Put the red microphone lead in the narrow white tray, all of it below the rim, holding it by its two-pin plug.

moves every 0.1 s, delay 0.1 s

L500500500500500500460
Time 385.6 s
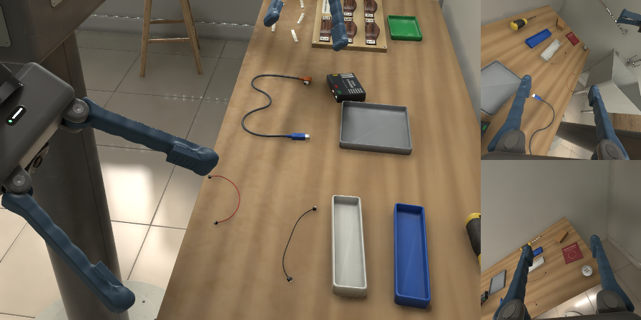C537 R486582334582552476457529414124e473496399 L528602470491558419411459480124e494595589

L498501499501499501460
L495504497503497502460
L490508492507495504500
L484513488510492506460
L480516484513489507460
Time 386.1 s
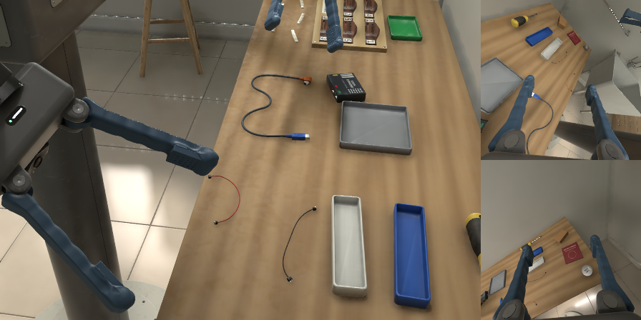C537 R486582334582552476457529414124e473496399 L526603469492561421413457476101e495595588

L477519483515486508460
L476519482516485508460
L476520482516484508460
L476520483515483507475
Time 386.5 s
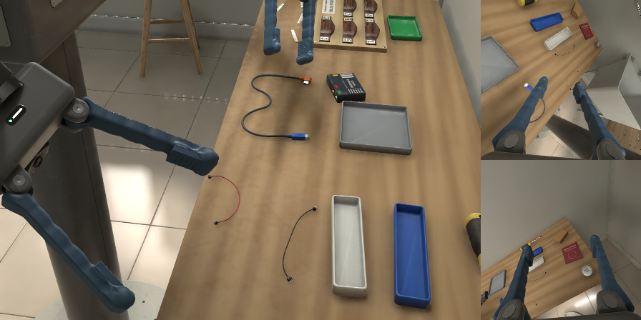C537 R486582334582552476457529414124e473496399 L519609464496572431422455457045e500594582

L476521483515483507500
L477520483515482506500
L477520483515482505500
L478521483514481504500
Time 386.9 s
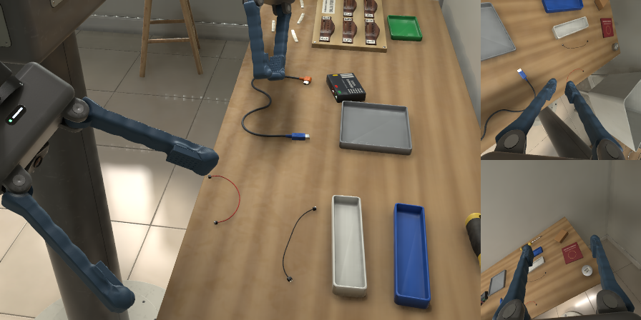C537 R486582334582552476457529414124e473496399 L511616458502583445436458435020e506593571

L478521484514481504500
L478521484513481503500e517486454
L479521484513481503500e519477453
L479522485512480502500e518470452
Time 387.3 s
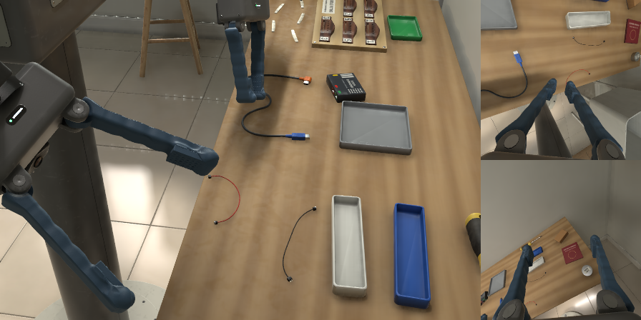C537 R486582334582552476457529414124e473496399 L503623452508591460455468417020e512591555

L480522485512480501500e515469450
L481522486511479500500e512470448
L482522486511479500500e507471446
L483523487511479499500e503473446
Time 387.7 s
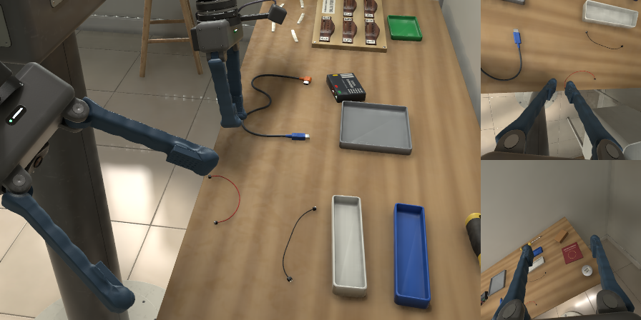C537 R486582334582552476457529414124e473496399 L496631447514596476476480405020e517581539

L485524487510479498500e499476446
L487524488509479498500e496480449
L489524489508479498500e493485453
L492522491506482498500e492489460
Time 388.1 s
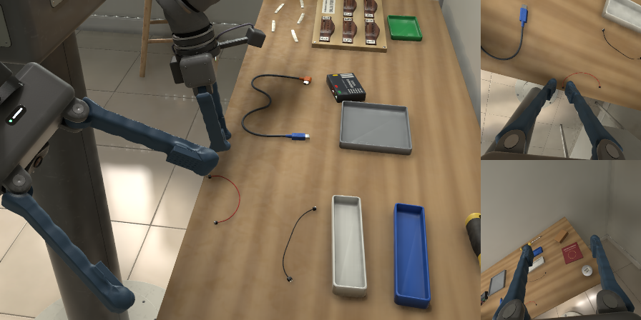C537 R486582333582552476457529414124e473496399 L491639442520598493501492400020e518572520

L495519493505485497500e492491468
L498515495503488498500e494493477
L500511496502491498500e495494484
L500507498e497496491
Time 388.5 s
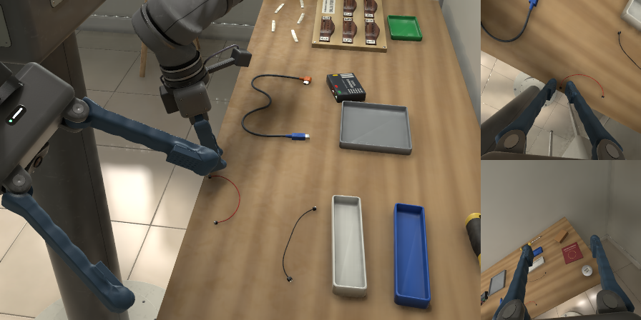C537 R486582334582552476457529414124e473496399 L489646440523597504520499402020e515569508

L500504499501498500500
hold
hold
hold
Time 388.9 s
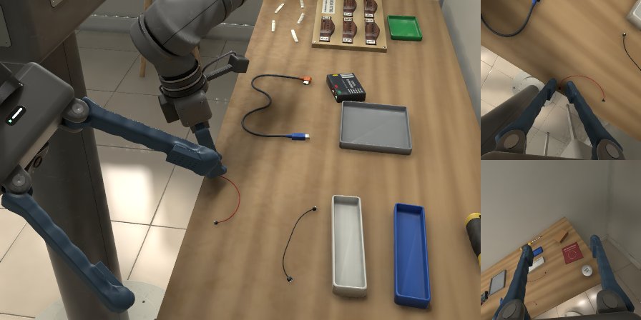C537 R486582334582552476457529414124e473496399 L489648439524597506525500403020e514568506

L499500500500500500493
L499504500500499500500
L498507501499498500500e499500498
L499510501e499498498
L499510500e499497497
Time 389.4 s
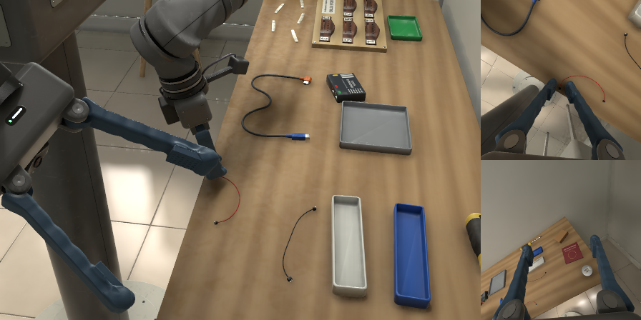C537 R486582333582552476457529414124e473496399 L489649439523597506526500403016e514568506

L500509500500500500500
L500508500
hold
hold
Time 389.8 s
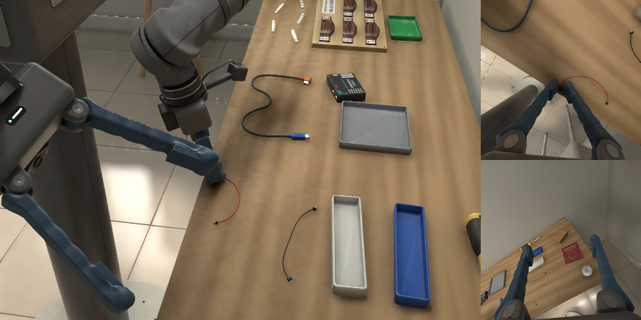C537 R486582334582552476457529414124e473496399 L488652439524597506526500404013e514567505

hold
L500505500500500500494
L500505500500500500494
L500506500500500500494
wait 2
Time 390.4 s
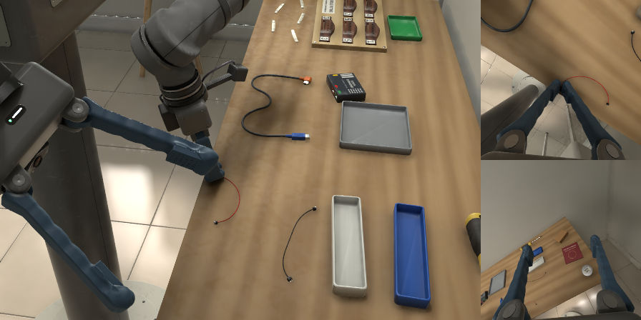C537 R486582334582552476457529414124e473496399 L488652439523597506526500404004e514568505

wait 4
L500498499
L500490497499500500500
L500476492497501501500
L499462486495502501500
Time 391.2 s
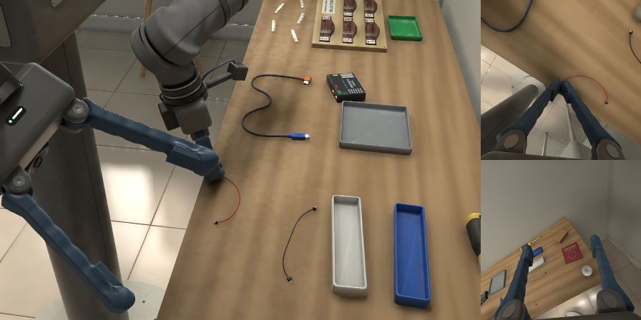C537 R486582333582552476457529414124e473496399 L488650439523597506526499404004e514567505

L498452476491504502500
L497446467488506503500
L497444462486507504500
L497444461486508504500
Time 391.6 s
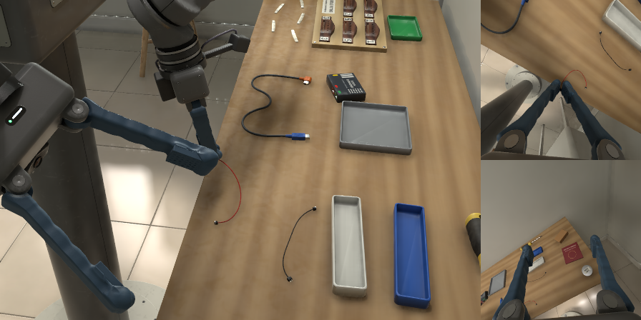C537 R486582334582552477457529414124e473496399 L488634430521598494522490403004e515560506

L497444460486509503500
L500445460487511502500
L508450459488512500500
L519458459490512498500
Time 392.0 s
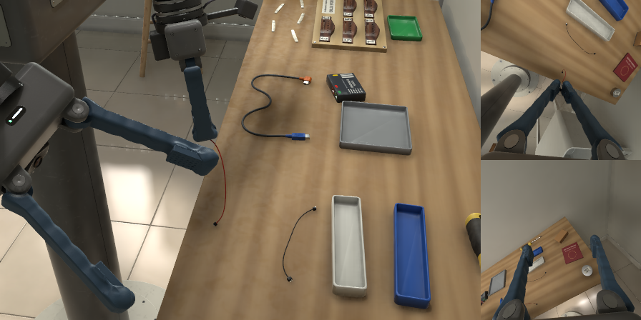C537 R486582334582552476457529414124e473496399 L487615417516596477511475404004e516554506

L531473462494511497500
L540486466497511495500
L545496470499509495500
L545500473500509494500
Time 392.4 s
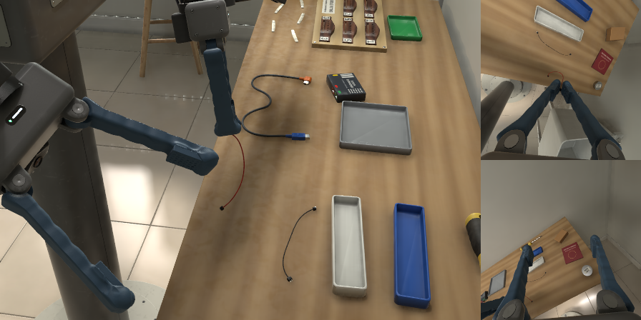C537 R486582333582552476457529414124e473496399 L498606404515594469498469405004e515550503

L543502475500508494500
L540502477501507494500
L537503479501506495500
L535502480501506495500
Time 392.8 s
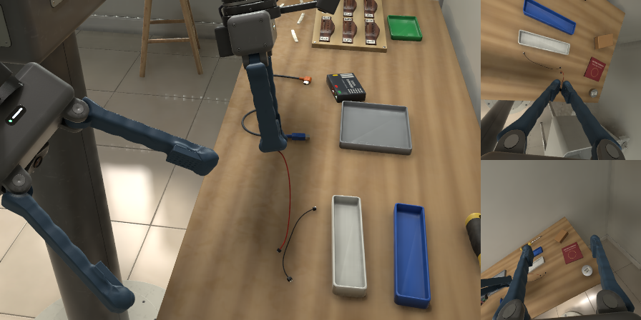C537 R486582334582552476457529414124e473496399 L512607395518593468487470405004e513549499

L532502482501505495500
L529502483500505495500
L526502486500504496500
L523502487500504497500
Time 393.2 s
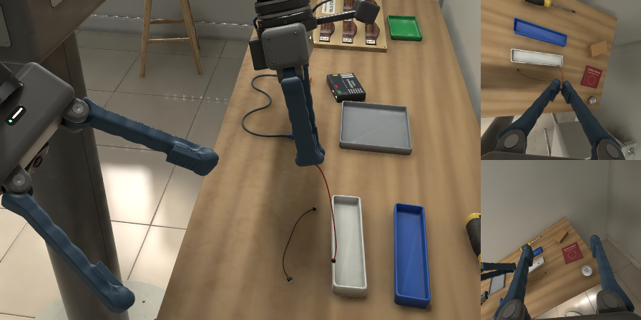C537 R486582333582552476457529414124e473496399 L523607389521593468479472406004e510549494

L520501489501503497500
L516501490501503497500
L514501491500503497500
L511501493
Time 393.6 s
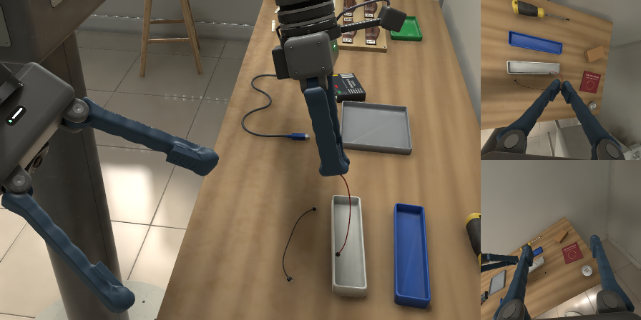C537 R486582333582552476457529414124e473496399 L529608385522592469475474407004e507549489

L508501495
L506500497500501499500
L504500498
L502500499
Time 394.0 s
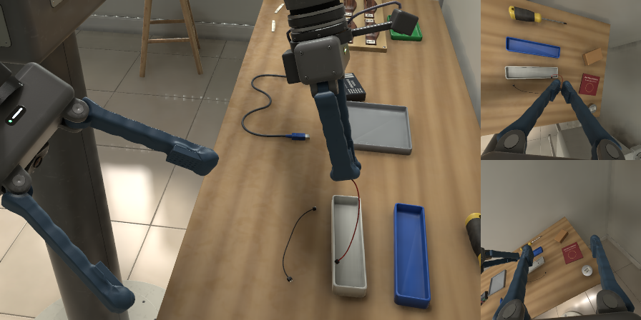C537 R486582334582552476457529414124e473496399 L532608384523592468473474407004e506550487

hold
hold
hold
hold
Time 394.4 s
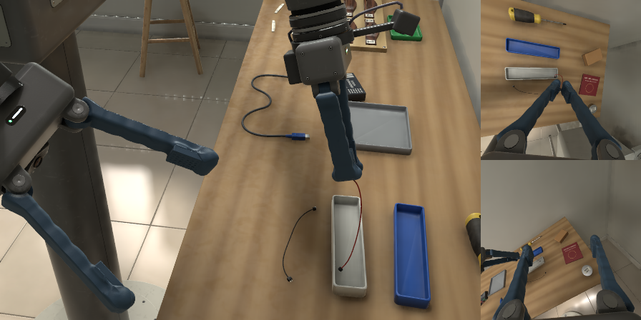C537 R486582334582552476457529414124e473496399 L533608383523592468472474407004e506550487

hold
hold
hold
hold
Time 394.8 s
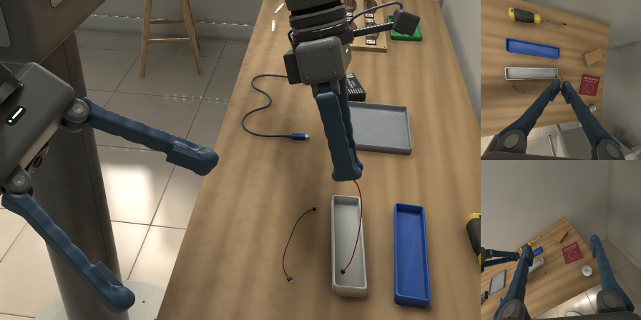C537 R486582333582552476457529414124e473496399 L533608383523592468472474407004e506550487

hold
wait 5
L501500502
L503500504
L504500505
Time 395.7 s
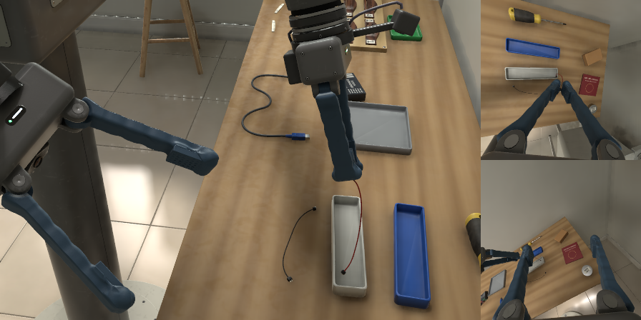C537 R486582333582552476457529414124e473496399 L533608384523592468472474407004e506550487

L504500505
L503501504
hold
L501503501
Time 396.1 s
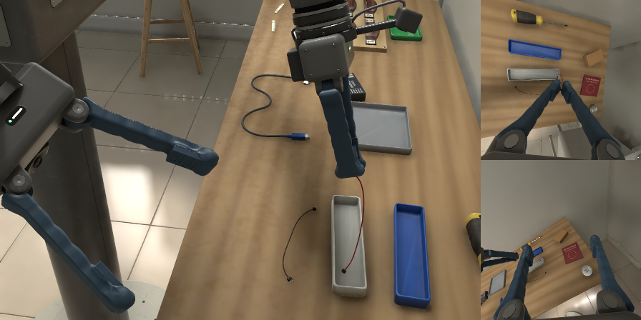C537 R486582333582552477457529414124e473496399 L534608385523592468472474407004e507550489

L500503500
L500506500
L500508500
L500513502
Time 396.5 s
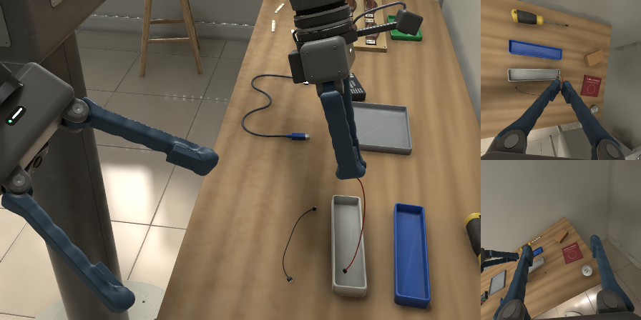C537 R486582334582552476457529414124e473496399 L534609385523592468473474407004e507550489

L501517505
L504520514502499500500
L507520523503498499500
L510520531505498499500
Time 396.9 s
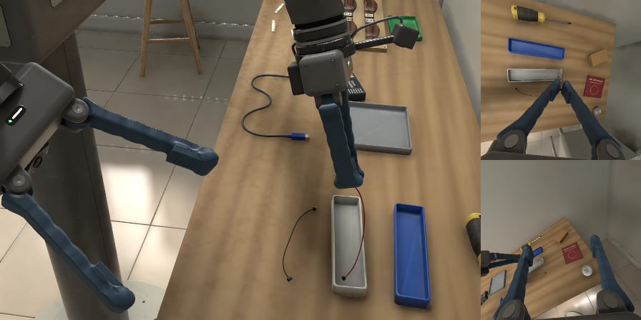C537 R486582334582552476457529414124e473496399 L534614387523592468473475407004e508553490

L511521536505498499500
L511524537506497499500e512510524
L510526537505497499500
L507530534506497500500
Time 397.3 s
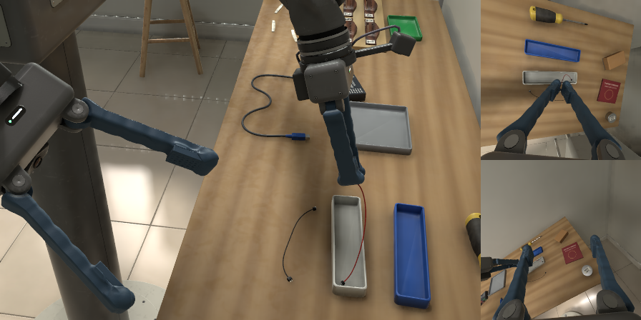C537 R486582333582552477457529414124e473496399 L538621398525593474475480405004e512555498

L506533531506498500500
L504534526505498499500
L504533521505498499500
L502531516504498499500
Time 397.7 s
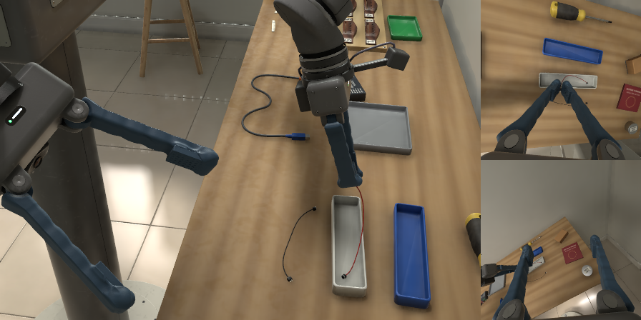C537 R486582333582552477457529414124e473496399 L540632409527594481477487403004e515560504

L502528511504498499500
L503524507
L503519504502499500500
L503513501
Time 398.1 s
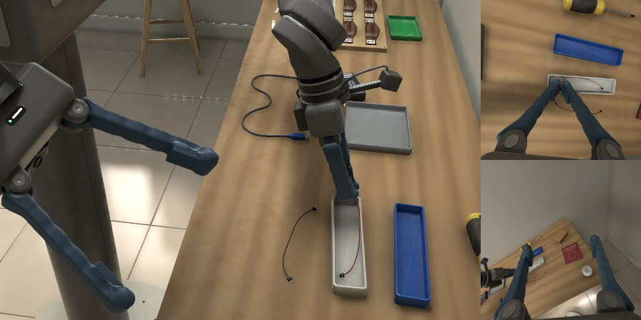C537 R486582334582552476457529414124e473496399 L541642414528595485480491403004e514564505

L502510500
L501510500
L501512500
L501511500
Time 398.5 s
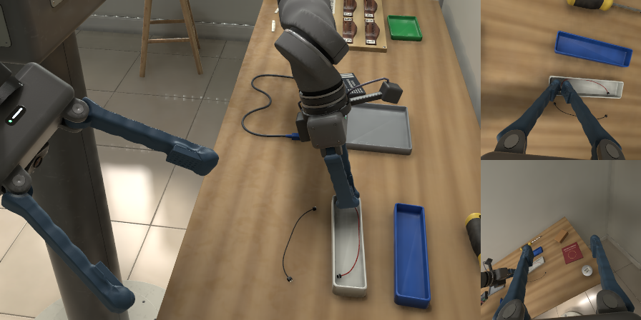C537 R486582334582552476457529414124e473496399 L542646414528595486480492402004e514567504

L501509500
L500506500
L500503500
hold
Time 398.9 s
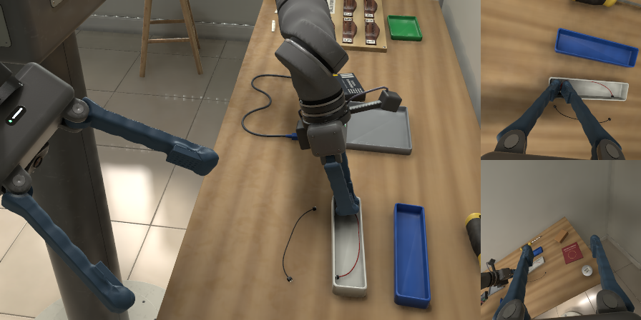C537 R486582334582552476457529414124e473496399 L542650414528595486480492402004e513569503

hold
L500500500500500500503
hold
hold
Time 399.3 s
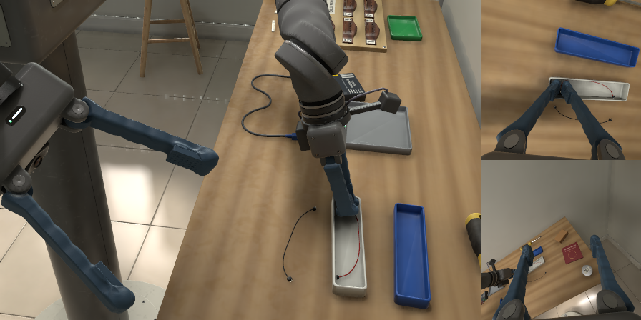C537 R486582334582552476457529414124e473496399 L542650414528595486480492402004e513569503

hold
hold
hold
hold
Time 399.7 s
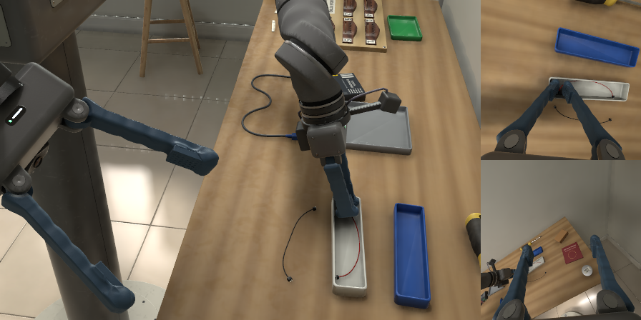C537 R486582334582552476457529414124e473496399 L542650414528595486480492402008e513569503

L500494500
L499487501
L497474503499500500500
L494463507498500500532
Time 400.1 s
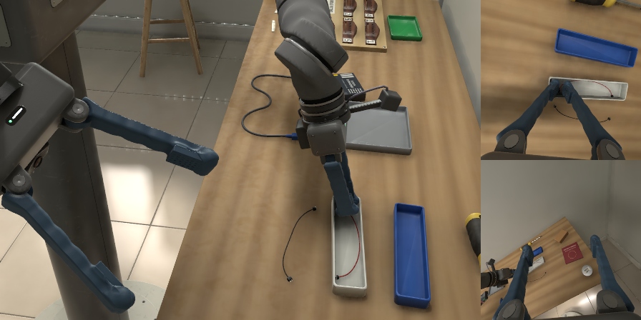C537 R486582333582552476457529414124e473496399 L542648414528595486480492402008e513568504

L490451512495501501500
L484445518493501501500
L481446522492501502500
L479452523491501502500
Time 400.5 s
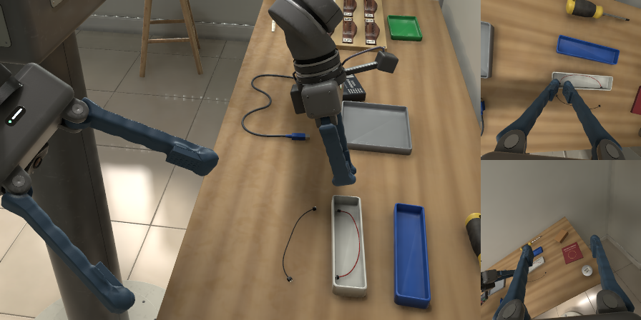C537 R486582333582552477457529414124e473496399 L539634417528594481479487403017e517560512

L482465519493501502500
L487477514495501502500
L492487507
hold
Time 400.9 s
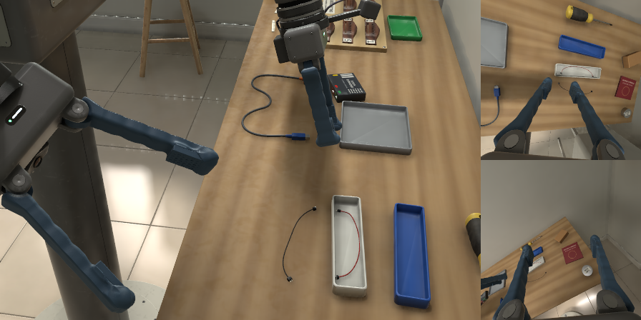C537 R486582334582552477457529414124e473496399 L533620424526592473478478405040e521554525

hold
L500500500
hold
hold
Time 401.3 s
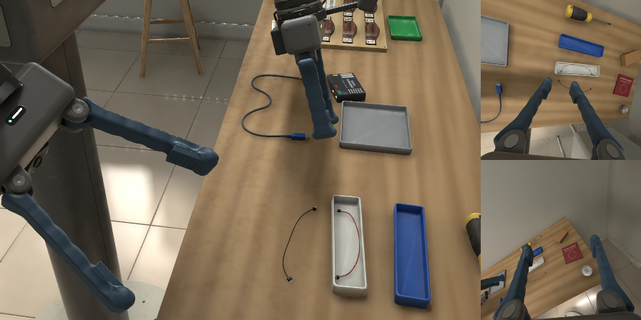C537 R486582334582552476457529414124e473496399 L532619425525593472478477405040e521553526

hold
hold
hold
hold
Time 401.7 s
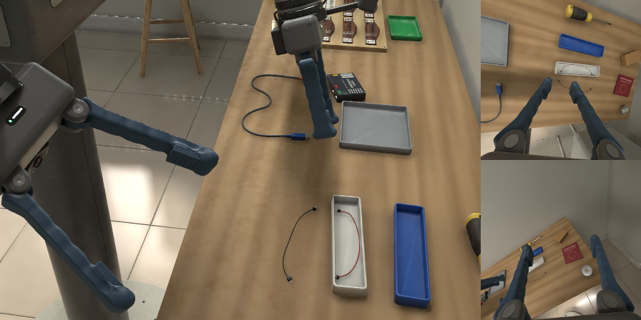C537 R486582334582552476457529414124e473496399 L532619425525593472479477405040e521553526

hold
hold
hold
hold
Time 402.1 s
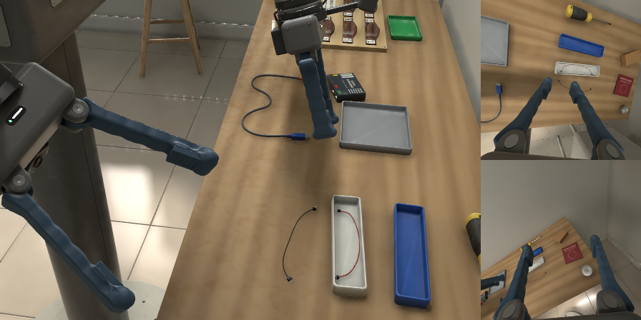C537 R486582334582552476457529414124e473496399 L532619425525593472479477405040e521553526

done
